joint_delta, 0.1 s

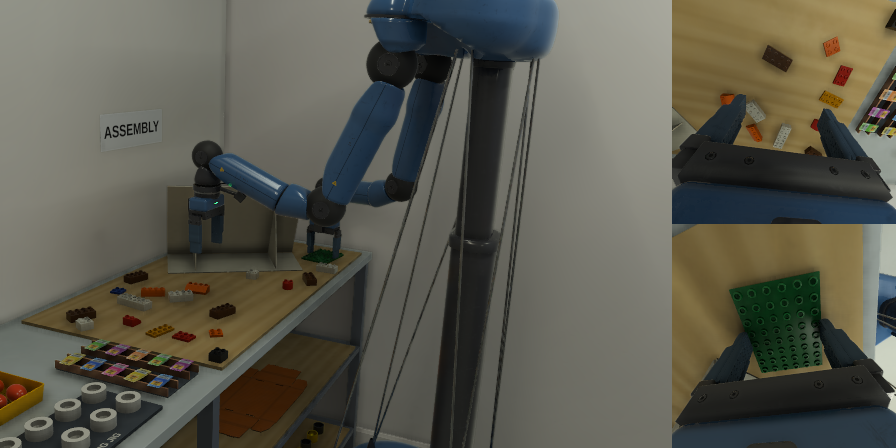R joints 24 5 80 0 -85 -106, 429 -375 30, 0 0 -100, -99 15 0, 89. L joints 5 16 98 0 -114 -5, 518 257 205, 0 0 -100, 0 100 0, 94. Torso joints 831. Base. Camera -311 1696 690, 31 -92 -25, -94 -33 6

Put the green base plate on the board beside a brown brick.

R500499500500500500490 B500500500
